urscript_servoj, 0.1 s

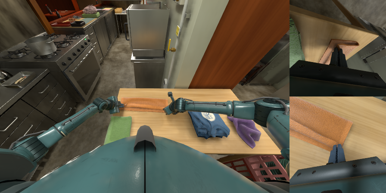R joints 63 40 -103 93 32 -46 -131, 510 -166 831, 49 12 -86, 49 -85 17, 2. L joints 27 36 -48 85 46 -42 -50, 537 173 831, 51 -37 -78, 86 22 46, 3. Torso joints 502. Base. Head 0 49. Camera 107 0 1427, 66 0 -75, 0 -100 0
servoj([1.0962, 0.6964, -1.8031, 1.6268, 0.5667, -0.7965, -2.2806]) # right
rq_move(249) # right
servoj([0.4684, 0.6368, -0.8424, 1.4908, 0.8049, -0.7387, -0.8739]) # left
rq_move(249) # left
set_torso([0.502])
set_base([0.000, 0.000, 0.0000])
set_head([0.0013, 0.8511])

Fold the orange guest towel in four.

servoj([1.0963, 0.6993, -1.8006, 1.6321, 0.5559, -0.7991, -2.2754]) # right
rq_move(255) # right
servoj([0.4659, 0.6372, -0.8385, 1.4972, 0.7920, -0.7378, -0.8643]) # left
rq_move(252) # left
set_head([0.0024, 0.8509])
